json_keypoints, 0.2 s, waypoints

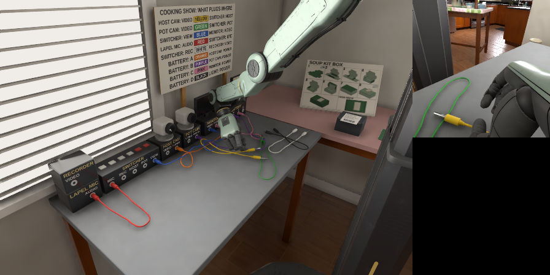R 391 -184 47, -52 -14 -84, -36 93 7, 11, tips 22 33 128, 24 75 130, 8 52 89, -14 49 79. Base. Camera 24 727 635, 46 -75 -48, -85 -53 1
{"arm": {"points": [453.1, -167.5, 148.0, 396.3, -198.9, 45.8, 385.0, -169.9, 47.9], "thumb": [22.1, 33.3, 128.3], "index": [23.6, 75.4, 130.3], "middle": [7.9, 52.1, 88.9], "ring": [-13.7, 48.8, 78.9]}, "base": [0.0, 0.0, 0.000]}

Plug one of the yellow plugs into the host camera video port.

{"arm": {"points": [447.7, -170.2, 145.2, 391.4, -201.3, 42.7, 380.3, -172.7, 44.7], "thumb": [22.1, 34.5, 128.2], "index": [23.4, 76.2, 130.6], "middle": [7.9, 52.7, 89.8], "ring": [-13.7, 48.7, 80.3]}, "base": [-0.1, 0.0, 0.000]}
